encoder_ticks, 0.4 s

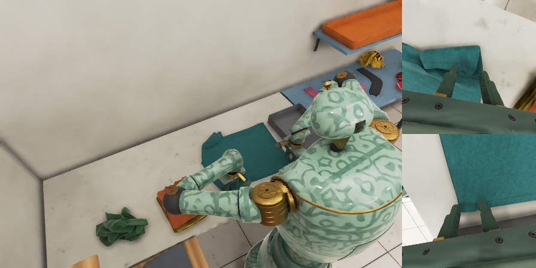R joints 102 34 -125 134 -134 77 -2, 310 -145 840, 0 -1 -100, 100 -10 0, 34. L joints 76 52 -94 133 96 -100 113, 335 188 848, 0 0 -100, 1 100 0, 40. Torso joints 305. Base. Camera -152 554 1914, 59 -29 -75, -50 -86 -6
3204,2438,624,3571,521,2922,2023,34,2915,2637,976,3556,3139,905,3336,40,305,0,0,2048

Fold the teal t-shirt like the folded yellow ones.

3198,2435,622,3568,515,2919,2026,34,2911,2635,973,3549,3131,911,3387,40,305,0,0,2048
